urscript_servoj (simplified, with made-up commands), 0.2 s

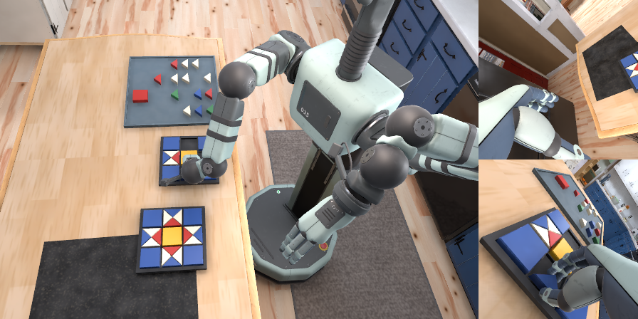R joints 115 -18 18 82 54 -51 107, 484 -157 33, 0 -1 -100, -45 -89 1, 18, tips 13 23 104, 20 53 106, 6 54 106, -9 36 47. L joints 172 45 46 105 73 -26 -39, 475 283 411, -1 1 -100, -100 0 1, 81, tips 13 10 103, 18 -89 104, 3 -89 105, -11 -90 102. Torso joints 828. Base. Camera 760 390 1021, -38 -42 -82, -82 57 8
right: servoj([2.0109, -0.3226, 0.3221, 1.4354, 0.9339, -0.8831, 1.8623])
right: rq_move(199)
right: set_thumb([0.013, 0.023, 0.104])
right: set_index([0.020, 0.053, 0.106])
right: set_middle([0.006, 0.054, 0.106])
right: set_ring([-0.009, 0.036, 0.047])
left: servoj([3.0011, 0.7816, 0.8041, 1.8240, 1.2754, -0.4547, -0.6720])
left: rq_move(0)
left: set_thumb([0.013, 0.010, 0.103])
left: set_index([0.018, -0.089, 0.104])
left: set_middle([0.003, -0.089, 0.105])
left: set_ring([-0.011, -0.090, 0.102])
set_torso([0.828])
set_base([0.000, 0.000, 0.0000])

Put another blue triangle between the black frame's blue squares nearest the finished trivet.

right: servoj([1.9998, -0.3288, 0.3187, 1.4204, 0.9348, -0.8872, 1.8624])
right: rq_move(245)
right: set_thumb([0.015, 0.033, 0.102])
right: set_index([0.019, 0.048, 0.104])
right: set_middle([0.005, 0.050, 0.104])
left: servoj([3.0177, 0.7818, 0.8044, 1.8245, 1.2757, -0.4548, -0.6716])
set_base([0.000, 0.000, 0.0001])
